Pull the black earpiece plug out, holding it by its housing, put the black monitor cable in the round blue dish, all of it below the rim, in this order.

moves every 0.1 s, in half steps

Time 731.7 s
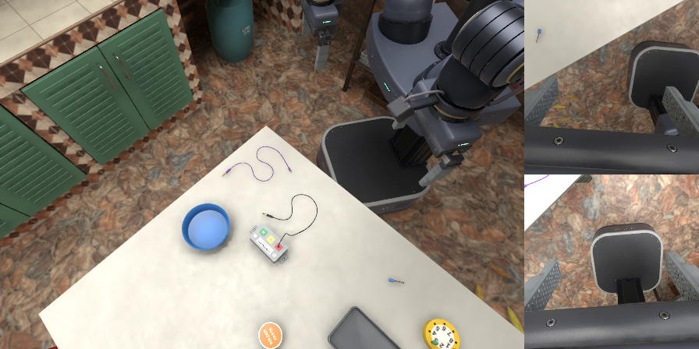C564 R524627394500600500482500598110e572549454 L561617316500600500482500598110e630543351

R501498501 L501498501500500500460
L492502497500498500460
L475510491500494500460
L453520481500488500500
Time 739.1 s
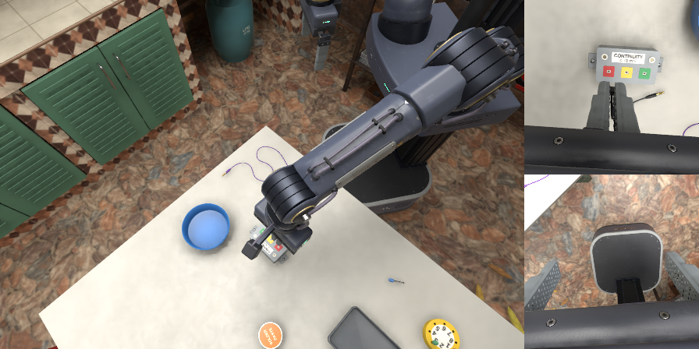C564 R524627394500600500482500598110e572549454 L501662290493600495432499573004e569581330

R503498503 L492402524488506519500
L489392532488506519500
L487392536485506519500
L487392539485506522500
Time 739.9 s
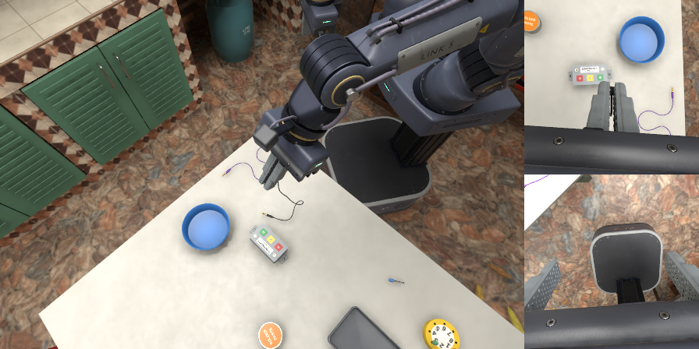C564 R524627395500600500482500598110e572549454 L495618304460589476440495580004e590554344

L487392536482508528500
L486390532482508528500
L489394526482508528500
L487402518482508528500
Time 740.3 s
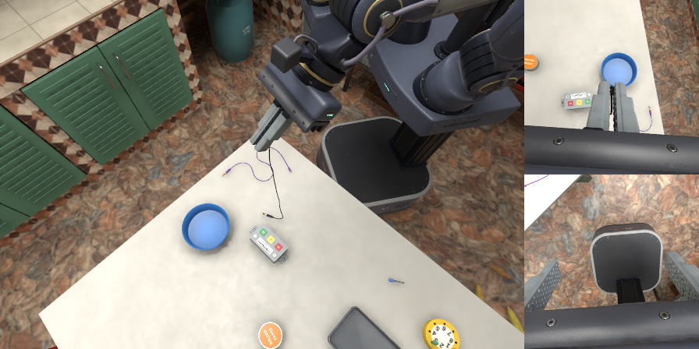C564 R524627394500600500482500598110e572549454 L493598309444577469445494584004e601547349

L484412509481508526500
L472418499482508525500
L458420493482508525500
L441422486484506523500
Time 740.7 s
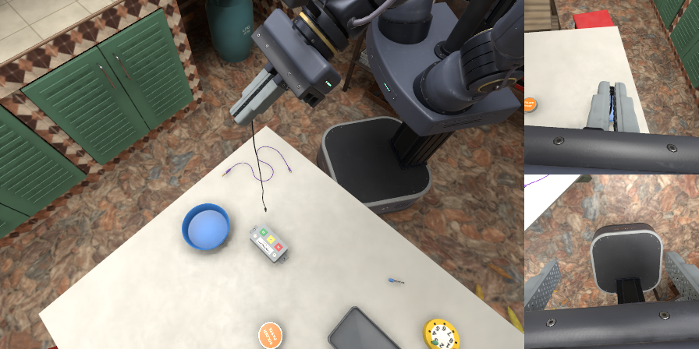C564 R524627394500600500482500598110e572549454 L485579309428559463452496588004e604546350

L430424483484506523500
L424430483485506522500
L427442483486506521500
L427458483489504518500
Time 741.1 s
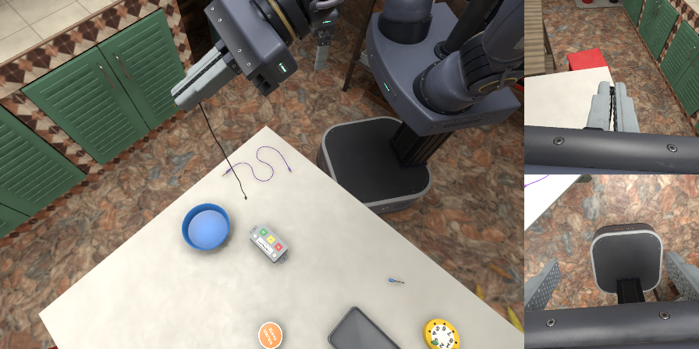C564 R524627394500600500482500598110e572549454 L469566305419544461456498590004e593550349

L429476482489504515500
L427494483491504514500
L427506483494502511500
L433518486495502507500
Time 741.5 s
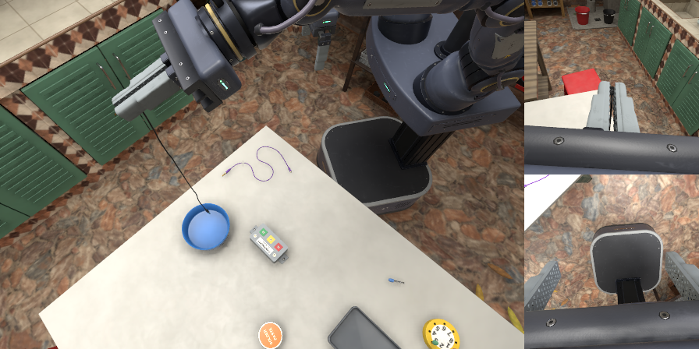C564 R524627394500600500482500598110e572549454 L453565301415536461458499591004e578559348

L442520488
L462516491497500503500
L478514496
hold
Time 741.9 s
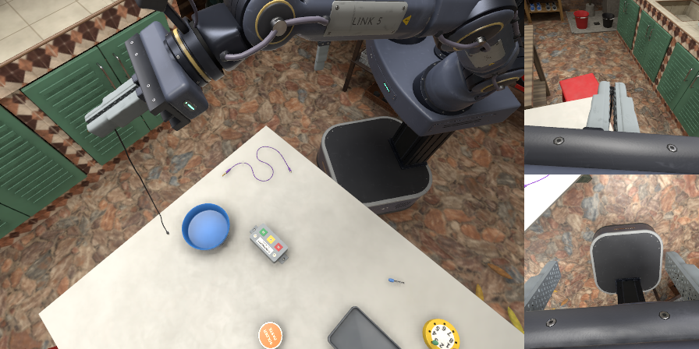C564 R524627394500600500482500598110e572549454 L446569299415534461458500591004e568568347

hold
L503498503
hold
hold
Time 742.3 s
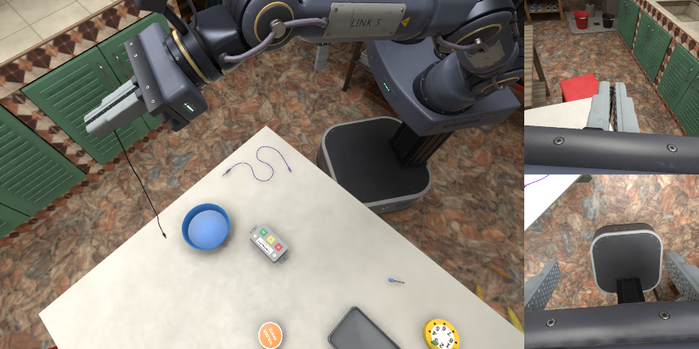C564 R524627394500600500482500598110e572549454 L445569299415534461458500591004e568568347

hold
hold
L504496504
L504494507
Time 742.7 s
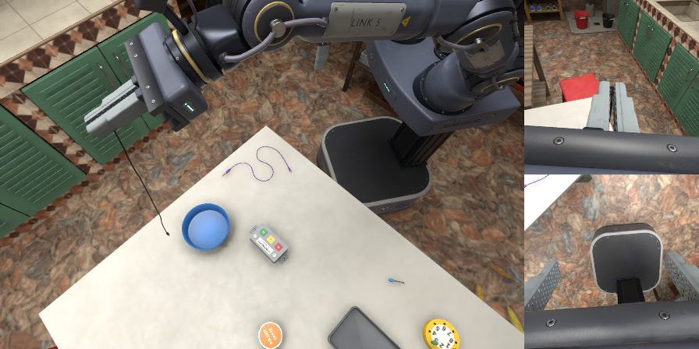C564 R524627394500600500482500598110e572549454 L446569299415534461458500591004e568568347

hold
hold
hold
hold
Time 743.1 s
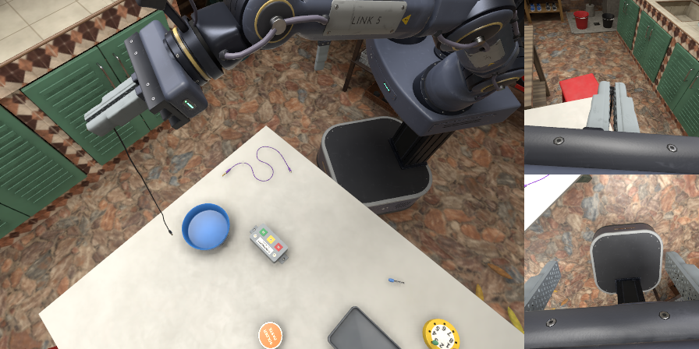C564 R524627394500600500482500598110e572549454 L446569299415534461458500591004e568568347

hold
hold
hold
hold
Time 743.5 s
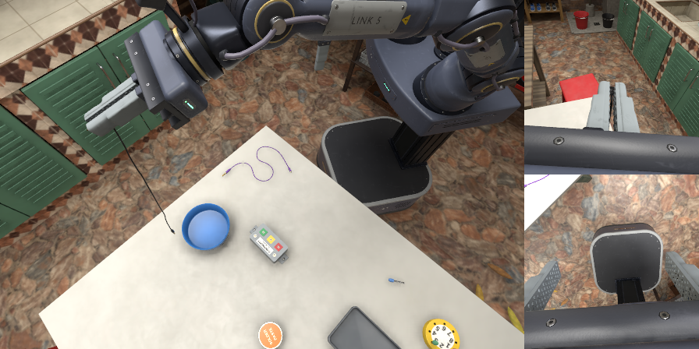C564 R524627394500600500482500598110e572549454 L446569299415534461458500591004e568568347

hold
hold
hold
hold
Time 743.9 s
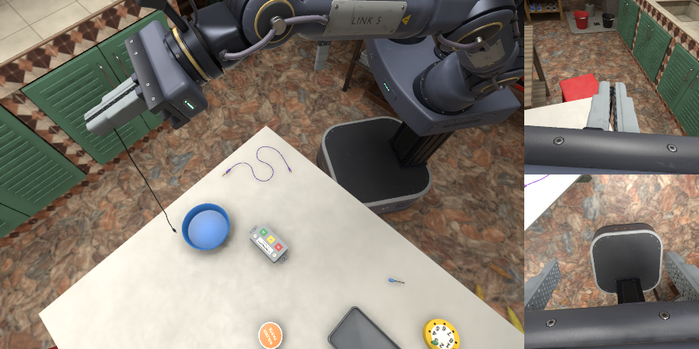C564 R524627394500600500482500598110e572549454 L446569299415534461458500591004e568568347

hold
hold
hold
hold
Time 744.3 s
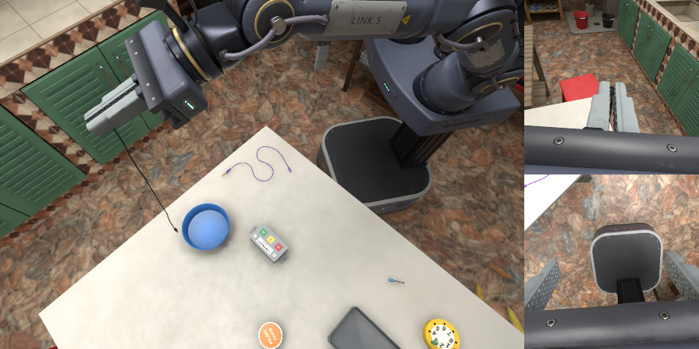C564 R524627394500600500482500598110e572549454 L446569299415534461458500591004e568568347

hold
hold
hold
hold
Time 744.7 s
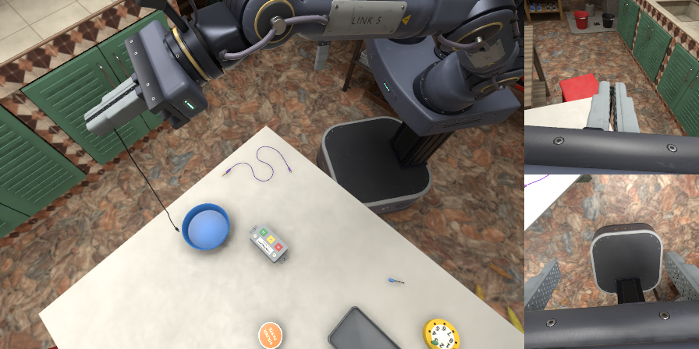C564 R524627394500600500482500598110e572549454 L446569299415534461458500591004e568568347

hold
hold
hold
hold
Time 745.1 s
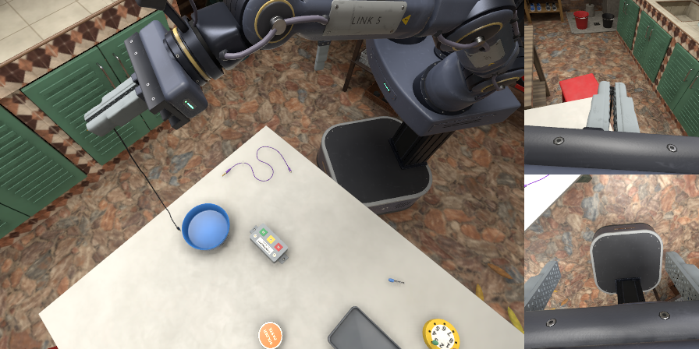C564 R524627394500600500482500598110e572549454 L446569299415534461458500591004e568568347

hold
hold
hold
hold
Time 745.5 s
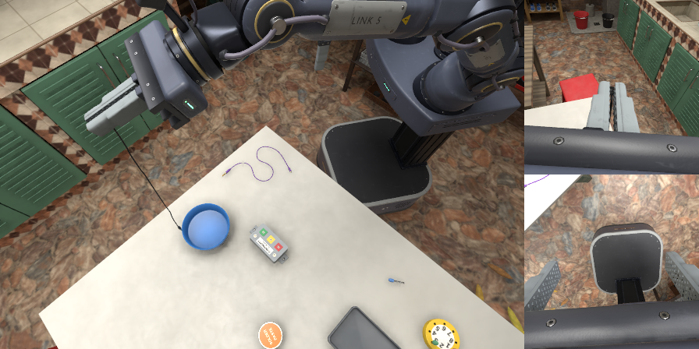C564 R524627394500600500482500598110e572549454 L446569299415534461458500591004e568568347

hold
hold
hold
hold
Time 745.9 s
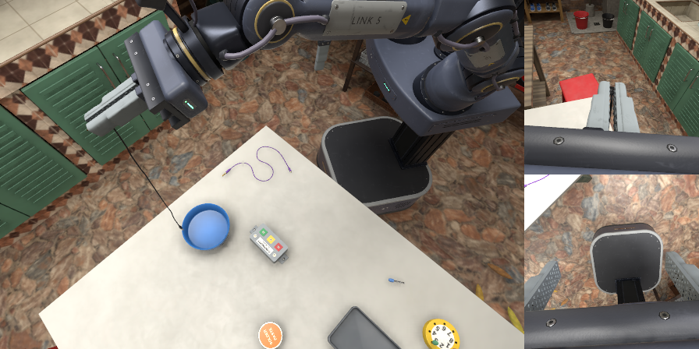C564 R524627394500600500482500598110e572549454 L446569299415534461458500591004e568568347

hold
hold
hold
hold
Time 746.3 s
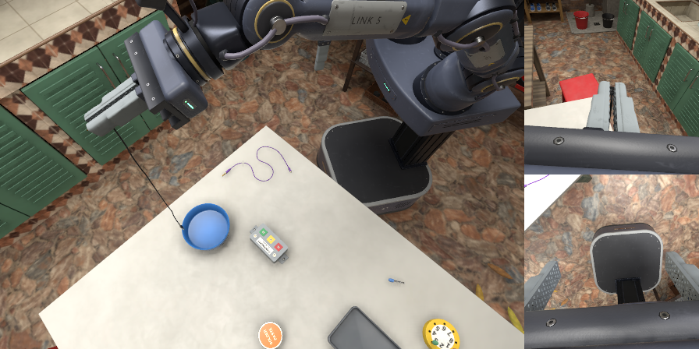C564 R524627394500600500482500598110e572549454 L446569299415534461458500591004e568568347

hold
hold
hold
hold
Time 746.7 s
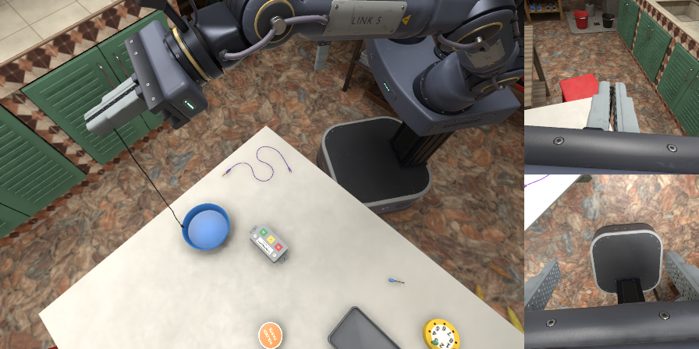C564 R524627394500600500482500598110e572549454 L446569299415534461458500591004e568568347

hold
hold
hold
hold
hold
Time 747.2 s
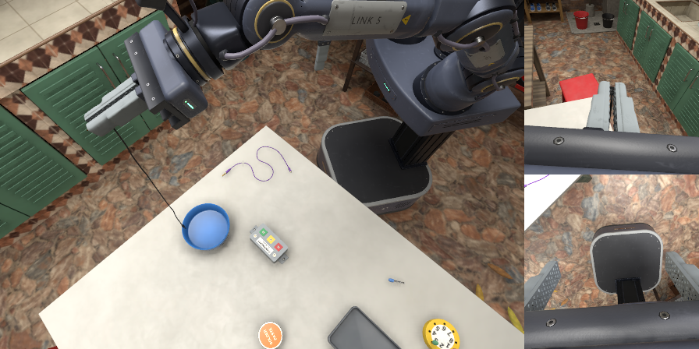C564 R524627394500600500482500598110e572549454 L446569299415534461458500591004e568568347

L502508509
L505518514
L513524529501500499500
L525522542502500496500e532464511
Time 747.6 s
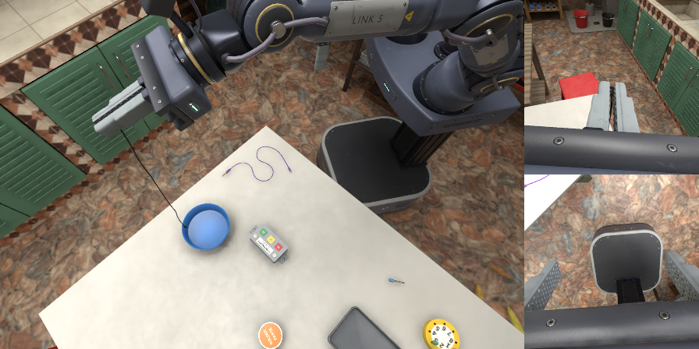C564 R524627394500600500482500598110e572549454 L446573301415534461458500591004e571565348

L536522557503500494500
L539526557503500492500
L521546535505500487500
L504566510506500483500
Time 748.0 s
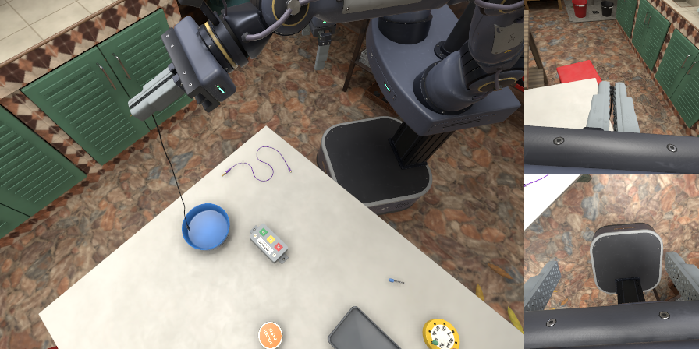C564 R524627395500600500482500598110e572549454 L453579311417540462458500591004e578557352

L513562488506500486500
L536542477505500490500
L547526465503500494500
L537528458503500494500
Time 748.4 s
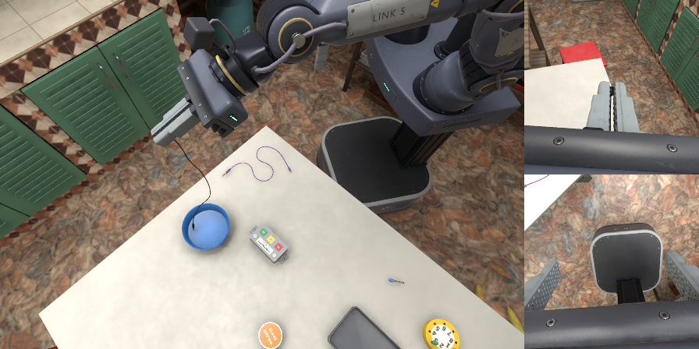C564 R524627394500600500482500598110e572549454 L458590306420548463458500591004e580557348

L519532453503500494500
L506532456503500494500
L497536465503500494500
L490538474502500493500
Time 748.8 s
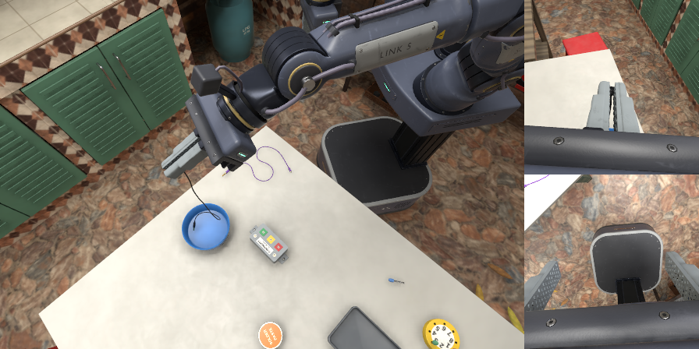C564 R524627394500600500482500598110e572549454 L460596298422551464458500591004e580561342

L482542481502500493500
L478548485503500492500
L473552492503500492500
L469556499505500490500
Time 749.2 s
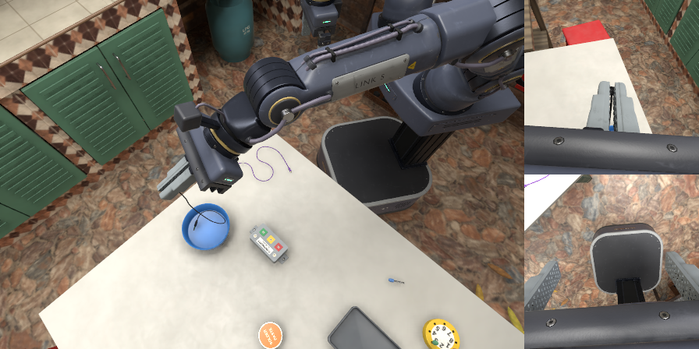C564 R524627394500600500482500598110e572549454 L455606293425557466458500591004e572569340

L467562509505500490500
L468564516505500490500
L472564526503500492500
L479564533503500492500
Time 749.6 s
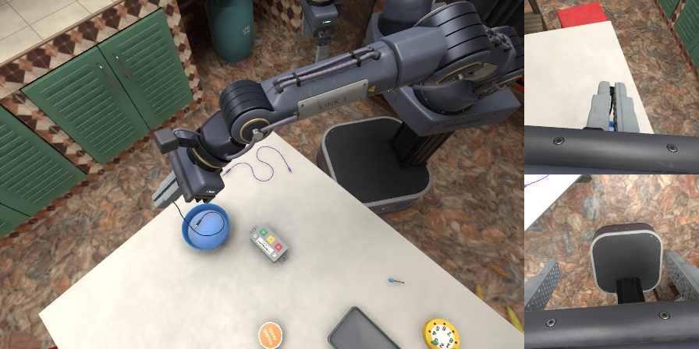C564 R524627394500600500482500598110e572549454 L448621295430564468458500591004e563579340

L487562539503500492500
L497562541505500490500
L508564541505500490500
L518562538503500492500
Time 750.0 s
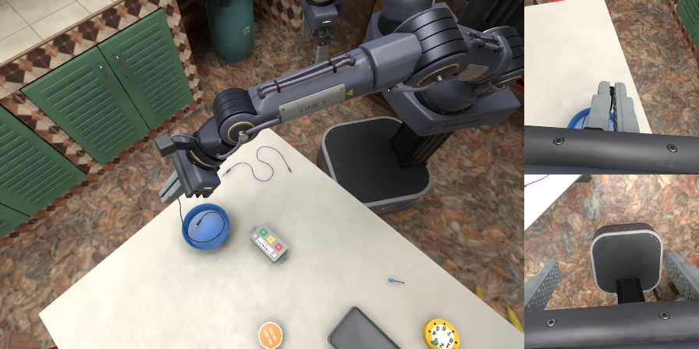C564 R524627394500600500482500598110e572549454 L446635303435569470458500591004e559582343

L528564534503500492500
L536564527503500492500
L539564519505500493500
L539564507505500493500
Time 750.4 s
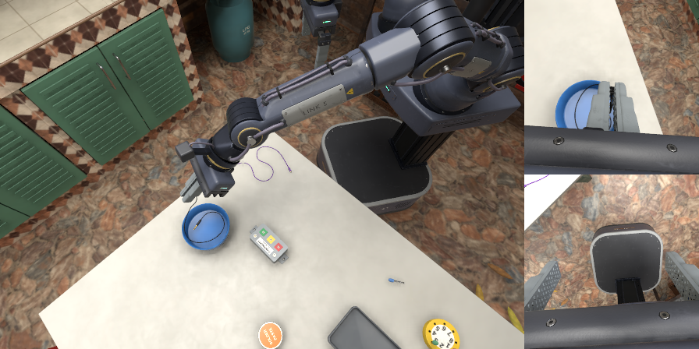C564 R524627395500600500482500598110e572549454 L452649309438573472458500591004e560579344

L541564495505500493500
L539564486503500492500
L528564474502500493500
L514562468503500494500
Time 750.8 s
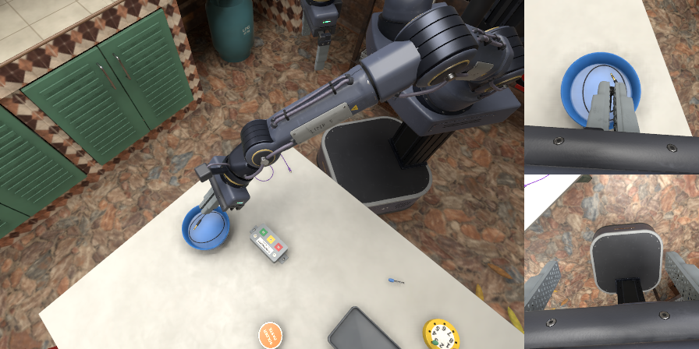C564 R524627394500600500482500598110e572549454 L460663305442577473458500591004e561581341

L496562460502500496500
L480558461502500496500
L471548472
L470540482
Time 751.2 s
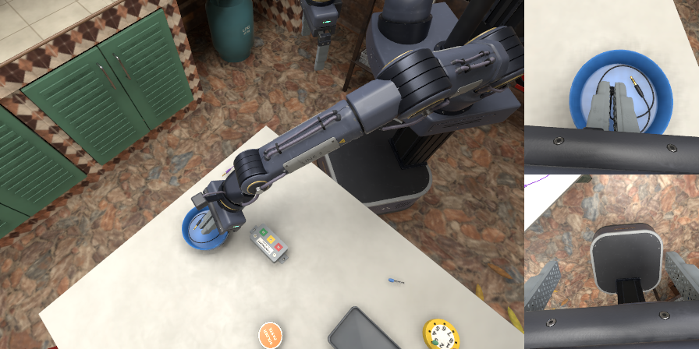C564 R524627394500600500482500598110e572549454 L456675298445580475458500591004e557596336

L471532492500500500500
L476526498
L486514499
hold
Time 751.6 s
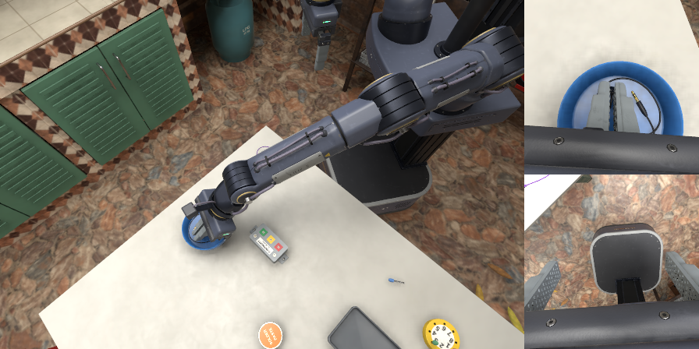C564 R524627394500600500482500598110e572549454 L451681296445580475458500591004e553607336

hold
L503498503
hold
L503498503
L503496503500500500518
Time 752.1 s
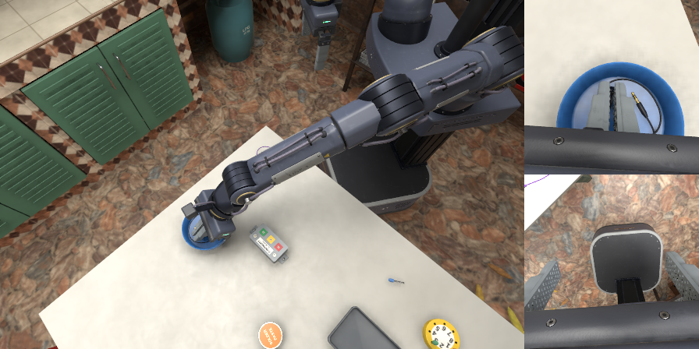C564 R524627394500600500482500598110e572549454 L451681296445580475458500591004e553607336

hold
hold
hold
hold
